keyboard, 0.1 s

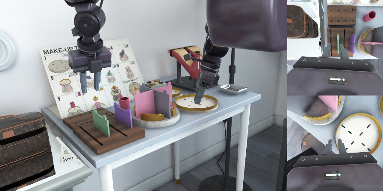R 186 334 913, -30 95 5, 16 0 99, 20. L -174 212 741, -18 94 29, 86 0 52, 28. Base. Camera 389, -2 32 95, 100 6 0

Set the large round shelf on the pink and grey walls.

R> f8
